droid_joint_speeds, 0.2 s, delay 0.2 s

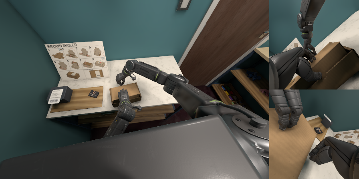R joints 52 14 -67 61 84 -61 -60, 532 14 65, 0 -1 -100, -3 100 -1, 0, tips 12 35 104, 18 42 106, 4 41 105, -11 42 102, -24 44 92. L joints -9 3 -46 116 -47 -65 49, 402 -6 98, 38 1 -93, -93 -2 -38, 42, tips 13 -15 104, 18 -68 105, 3 -69 105, -10 -65 102, -23 -65 92. Torso joints 815. Base. Camera 118 -13 668, 50 -10 -86, -19 -98 0

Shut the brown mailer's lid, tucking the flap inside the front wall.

[0.00, 0.00, 0.00, 0.01, 0.00, 0.00, 0.00, 1.00, 0.000, 0.000, 0.000, 0.000, 0.000, 0.000, 0.000, 0.000, 0.000, 0.000, 0.000, 0.000, 0.000, 0.000, 0.000, 0.05, -0.08, 0.09, -0.11, 0.24, -0.17, -0.11, 0.48, 0.000, 0.009, -0.002, 0.000, 0.000, 0.000, 0.000, 0.000, 0.000, 0.000, -0.016, 0.000, 0.000, -0.024, 0.000, 0.000, 0.000, 0.000, 0.00]
